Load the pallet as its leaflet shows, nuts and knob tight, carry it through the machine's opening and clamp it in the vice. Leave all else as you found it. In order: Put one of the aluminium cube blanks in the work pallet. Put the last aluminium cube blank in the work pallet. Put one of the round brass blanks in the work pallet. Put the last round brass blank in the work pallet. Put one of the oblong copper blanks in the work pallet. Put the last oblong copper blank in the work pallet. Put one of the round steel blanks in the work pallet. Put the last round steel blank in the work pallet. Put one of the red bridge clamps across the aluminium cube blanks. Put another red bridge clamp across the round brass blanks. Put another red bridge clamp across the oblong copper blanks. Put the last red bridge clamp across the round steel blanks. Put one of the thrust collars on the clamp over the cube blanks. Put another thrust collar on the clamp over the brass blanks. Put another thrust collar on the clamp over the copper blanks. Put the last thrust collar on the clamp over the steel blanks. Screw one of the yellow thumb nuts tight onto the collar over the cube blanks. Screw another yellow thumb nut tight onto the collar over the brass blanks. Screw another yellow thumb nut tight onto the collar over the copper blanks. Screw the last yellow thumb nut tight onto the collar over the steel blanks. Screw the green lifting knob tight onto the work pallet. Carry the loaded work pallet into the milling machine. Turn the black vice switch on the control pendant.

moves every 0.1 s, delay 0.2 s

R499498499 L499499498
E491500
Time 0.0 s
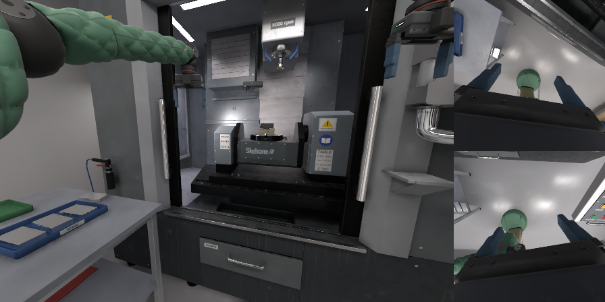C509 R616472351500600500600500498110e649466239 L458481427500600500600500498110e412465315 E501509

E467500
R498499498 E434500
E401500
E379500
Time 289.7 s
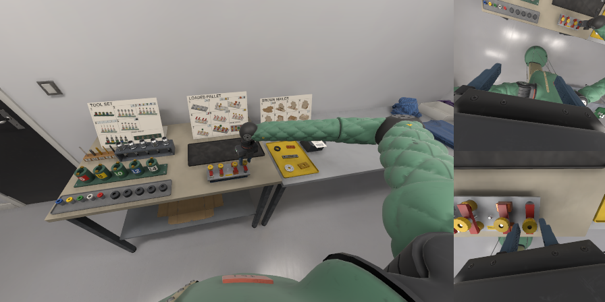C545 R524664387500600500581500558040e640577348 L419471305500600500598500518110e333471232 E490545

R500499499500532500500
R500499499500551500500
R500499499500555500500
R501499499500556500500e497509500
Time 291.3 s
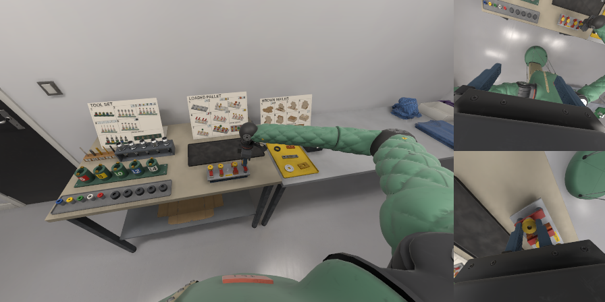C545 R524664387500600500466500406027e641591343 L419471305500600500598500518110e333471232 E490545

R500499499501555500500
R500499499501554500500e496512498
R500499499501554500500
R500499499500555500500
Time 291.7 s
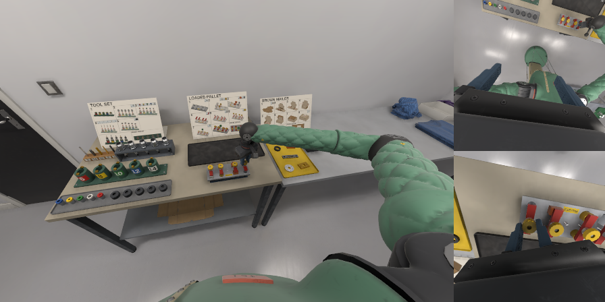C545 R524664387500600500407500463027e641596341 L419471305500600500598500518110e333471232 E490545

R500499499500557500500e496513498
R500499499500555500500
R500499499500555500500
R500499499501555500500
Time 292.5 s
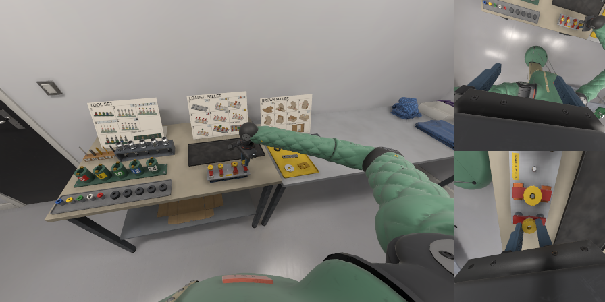C545 R524664387501600500462500592027e640606337 L419471305500600500598500518110e333471232 E490545

R501499499500512500500
hold
hold
R501499499500476500513
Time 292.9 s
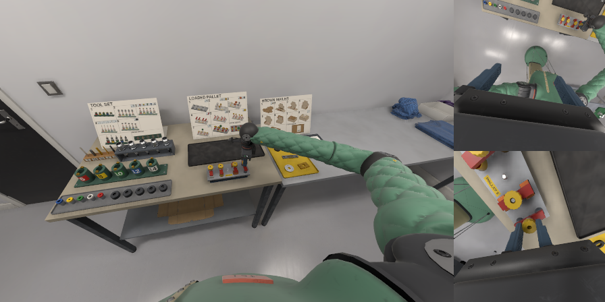C545 R524664387500600500510500599027e640610336 L419471305500600500598500518110e333472232 E490545

R501499499500453500500
R501499499500445500500
R500498499500445500500e500485509
R500499499500445500500
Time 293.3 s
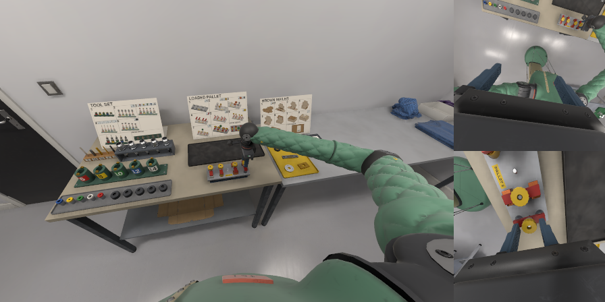C545 R524664387500600500466500594040e640606337 L419471305500600500598500518110e333472232 E490545

R501498500500445500500
R501498499500445500500
R500498499500445500500
R500499499500446500500e498487508
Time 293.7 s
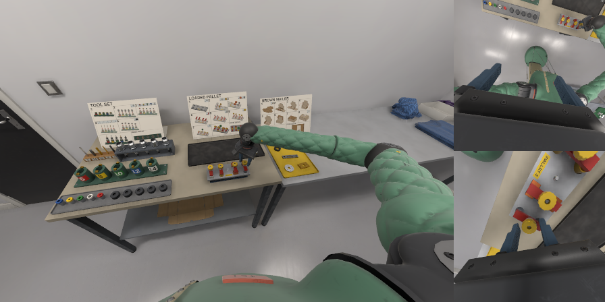C545 R524664387500600500408500539040e641600340 L419471305500600500598500518110e333471232 E490545

R501499499500445500500
R501498499500445500500
R500498499500446500500
R500498499500446500500
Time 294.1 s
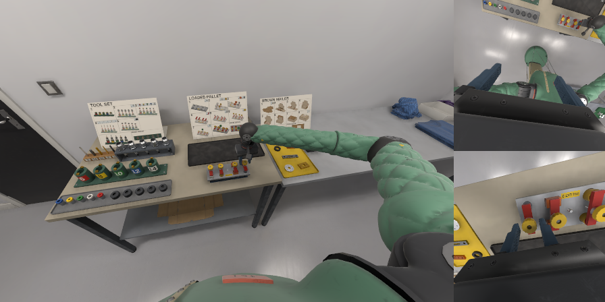C545 R524664387501600500409501458040e641594342 L419471305500600500598500518110e333471232 E490545

R500498499500444500500e497488507
R501499499500445500500
R501499499500445500500
R500499499499445500500
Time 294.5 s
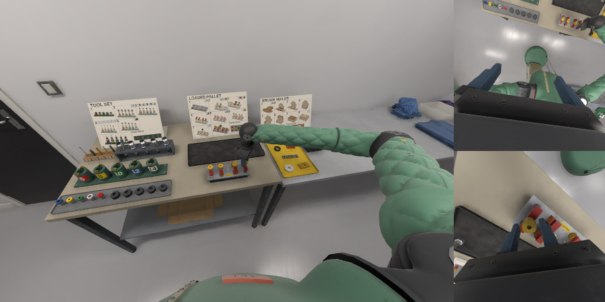C545 R524664387501600501470501405040e641589344 L419471305500600500598500518110e333471232 E490545

R500498499499446500500
R500498499500444500500e496488507
R501499499500445500500
R501498500500444500500
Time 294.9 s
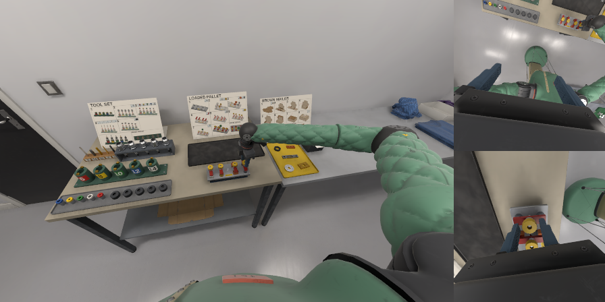C545 R524664387500600500549500413040e641585345 L419471305500600500598500518110e333471232 E490545

R501499499500445500500
R500499499500444500500
R500498499500445500500
R500498499500445500500e495491506
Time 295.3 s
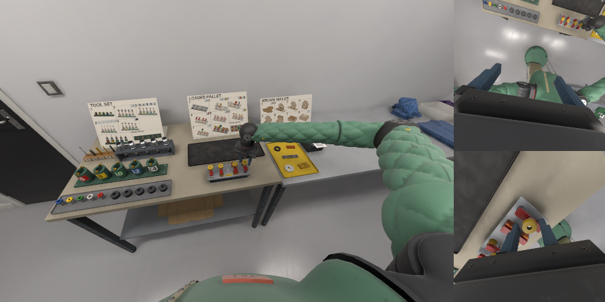C545 R524664387500600501595500469040e641582346 L419471305500600500598500518110e333471232 E490545

R501498499500444500500
R501499499500445499500
R500499499500452499460e495493506
R500499499500491500500
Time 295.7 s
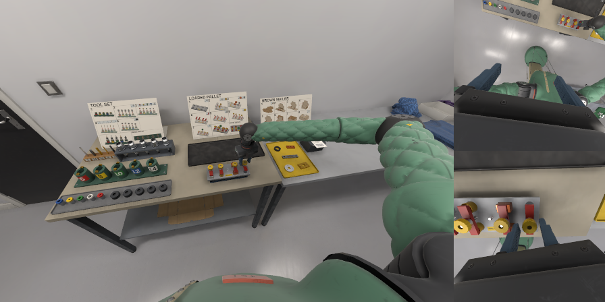C545 R524664387500600500588500548040e640578348 L419471305500600500598500518110e333471232 E490545

R500498499500532500500
R501498499500552500500e497509500
R501498499500555500500
R500498499500556500500
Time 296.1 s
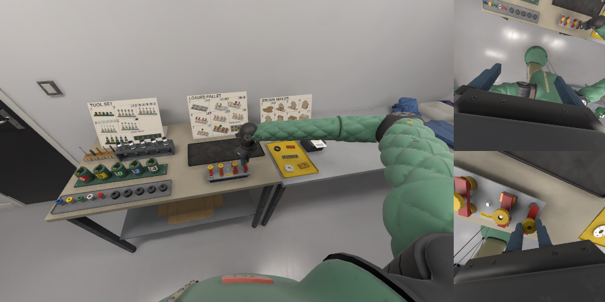C545 R524664387500600500578499562026e640577348 L419471305500600500598500518110e333471232 E490545

R500498499501556500500
R500498499501556500500e498510499
R500498499500555500500
R500498499500555500500
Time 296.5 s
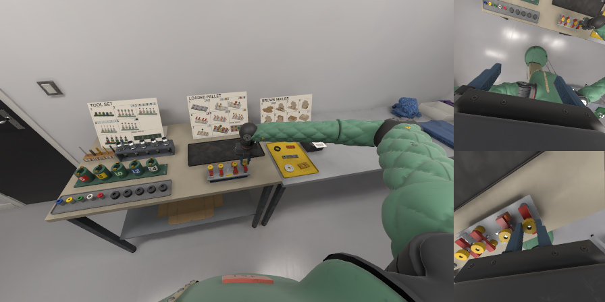C545 R524664387501600500596500473026e641582346 L420471305500600500598500518110e333471232 E490545

R500498499501556500500
R500498499501556500500e498510499
R500498499501555500500
R500498499501556500500
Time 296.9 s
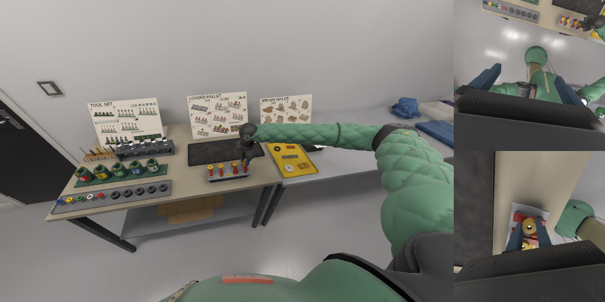C545 R524664387501600500546499411026e641587345 L419471305500600500598500518110e333472232 E490545

R500498499501554500500
R500498499501555500500e498510498
R500498499501555500500
R500498499501556500500
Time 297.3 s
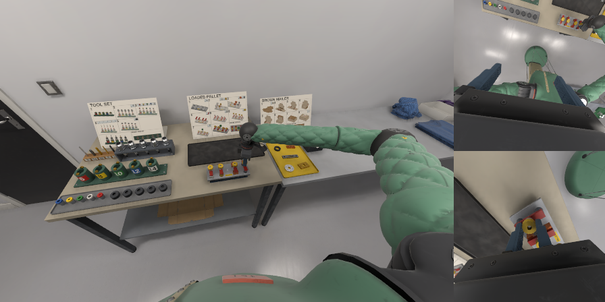C545 R524664387500600499465499406026e641591343 L420471305500600500598500518110e333471232 E490545

R500498499501556500500
R500498499501556499500e496512499
R500498499501555499500
R500498499501556499500
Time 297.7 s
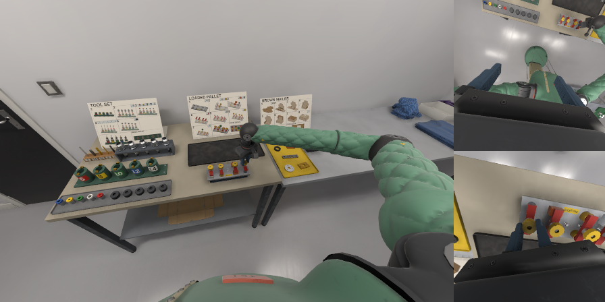C545 R524664387500600500412499453026e641595341 L419471305500600500598500518110e333471232 E490545

R500498499500556500500
R500498499500556500500e495512498
R500498499500555500500
R500498499500555500500
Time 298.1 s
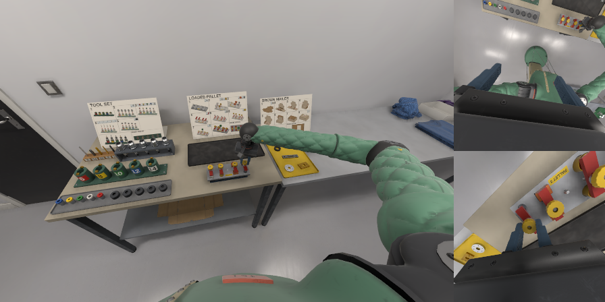C545 R524664387500600500406500534026e641601339 L420471305500600500598500518110e333471232 E490545

R500498499500556500500
R501498499500555500500
R501498499500552500500e495513497
R500498499500532500500
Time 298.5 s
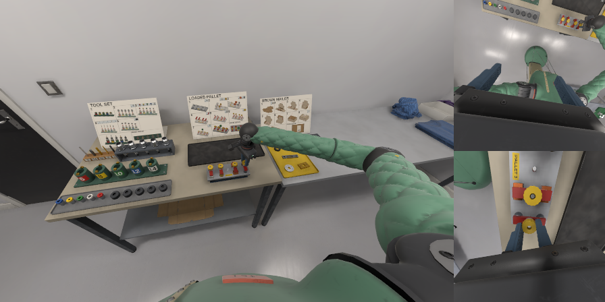C545 R524664387500600500461500592026e640606337 L419471305500600500598500518110e333471232 E490545

hold
hold
hold
hold
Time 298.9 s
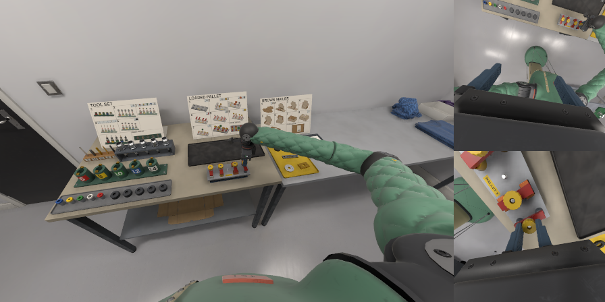C545 R524664387500600500510500600026e639610336 L419471305500600500598500518110e333471232 E490545

hold
hold
R500497499
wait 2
R500497499500477500514
R500497499500454500500
R500497499500445500500
R500497499500444500500e500484509
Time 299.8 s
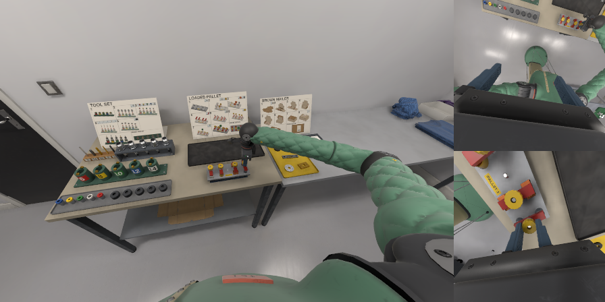C545 R524664387500600500497500600026e639609336 L419471305500600500598500518110e333471232 E490545

R501499499500446500500
R501499499500444500500
R501499499500444500500
R501498499500444500500
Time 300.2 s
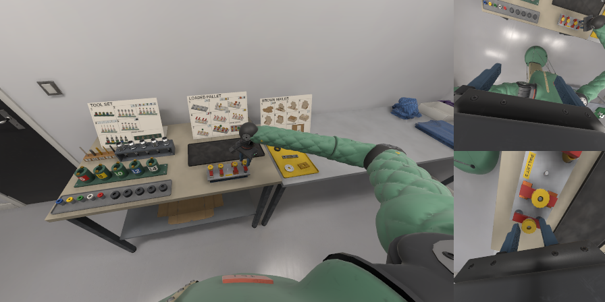C545 R524664387500600500419500558040e641601339 L419471305500600500598500518110e333471232 E490545

R501498499500444500500e498488507
R500499499500444500500
R500498499500446500500
R500499499500445500500e498488507
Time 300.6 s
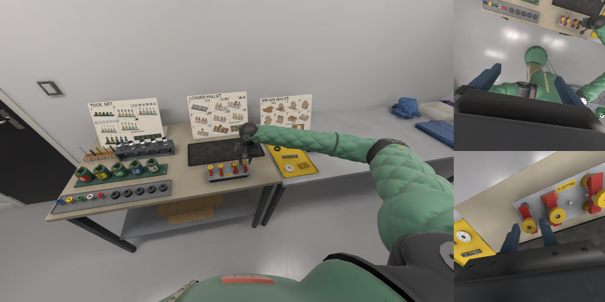C545 R524664387501600500401501488040e641597341 L419471305500600500598500518110e333471232 E490545

R500498499500445500500
R501498499500445500500
R501499499500445500500
R501499499500444500500
